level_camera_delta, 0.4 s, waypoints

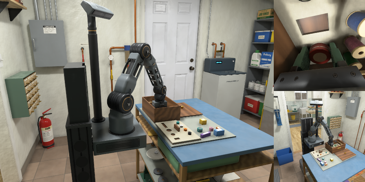R 159 518 1249, 1 100 0, 96 -1 27, 51. Base. Camera 561, 0 26 96, 100 1 0

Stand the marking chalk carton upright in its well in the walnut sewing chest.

R500499500500500500511 B500500500
